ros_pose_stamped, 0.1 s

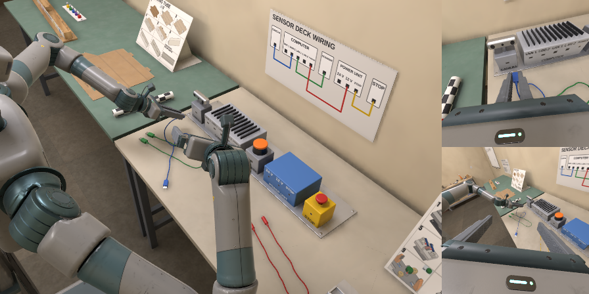R 484 -189 434, 27 86 -44, 79 -46 -40, 128. L 699 323 91, 80 -9 -59, -10 -99 1, 16. Base. Camera 84 -841 1100, 43 60 -68, 81 -58 -1
right_pose: {position: {x: 0.4835, y: -0.1894, z: 0.4339}, orientation: {x: -0.781, y: -0.329, z: -0.345, w: 0.402}}
right_gripper: {position: 0.1280}
left_pose: {position: {x: 0.6995, y: 0.3232, z: 0.0906}, orientation: {x: 0.892, y: -0.045, z: 0.449, w: 0.028}}
left_gripper: {position: 0.0158}
base: {forward: 0.0000, left: 0.0000, turn_left: 0.000}

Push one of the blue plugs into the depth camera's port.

right_pose: {position: {x: 0.4836, y: -0.1896, z: 0.4339}, orientation: {x: -0.781, y: -0.330, z: -0.345, w: 0.402}}
left_pose: {position: {x: 0.7303, y: 0.3355, z: 0.0720}, orientation: {x: 0.906, y: 0.001, z: 0.423, w: 0.001}}
left_gripper: {position: 0.0003}
base: {forward: 0.0002, left: 0.0001, turn_left: 0.000}
